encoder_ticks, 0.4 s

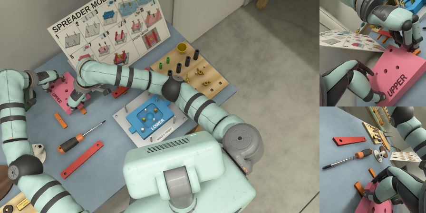R joints 83 12 -40 65 100 -91 -21, 565 118 33, 18 3 -98, -19 98 -1, 8, tips 13 26 104, 13 56 105, 6 37 54. L joints 85 40 -46 48 125 -91 -32, 681 155 46, 5 1 -100, -21 98 0, 33, tips 13 -8 105, 13 -70 105, 5 -37 63. Torso joints 169. Base. Camera 107 45 959, 29 -18 -94, -55 -84 0
2987,2181,1596,2790,3188,1017,1806,8,13,26,104,13,56,105,6,37,54,3018,2501,1522,2595,3472,1015,1680,33,13,-8,105,13,-70,105,5,-37,63,169,0,0,2048

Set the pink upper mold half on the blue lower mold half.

2980,2197,1587,2840,3208,995,1859,0,16,54,91,17,29,93,6,37,53,3018,2501,1522,2596,3472,1016,1681,32,13,-8,105,13,-70,105,5,-37,62,169,0,0,2048
